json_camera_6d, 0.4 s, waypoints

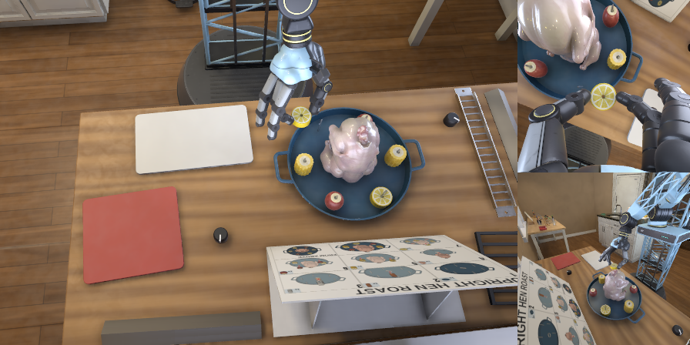R 100 -143 985, 11 73 67, -89 38 -26, 43, tips 0 -35 176, 30 94 176, 0 32 178, -30 94 176. Camera 949, 3 -40 -92
{"arm": {"position": [0.100, -0.143, 0.985], "rotation": [0.443, 0.571, -0.691, -0.889, 0.378, -0.258], "gripper": 0.043, "thumb": [0.000, -0.035, 0.176], "index": [0.030, 0.094, 0.176], "middle": [0.000, 0.032, 0.178], "ring": [-0.030, 0.094, 0.176]}}

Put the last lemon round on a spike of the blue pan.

{"arm": {"position": [0.155, -0.147, 0.998], "rotation": [0.541, 0.511, -0.667, -0.823, 0.484, -0.297], "gripper": 0.028, "thumb": [0.000, -0.027, 0.174], "index": [0.030, 0.095, 0.176], "middle": [0.000, 0.020, 0.175], "ring": [-0.030, 0.094, 0.176]}}
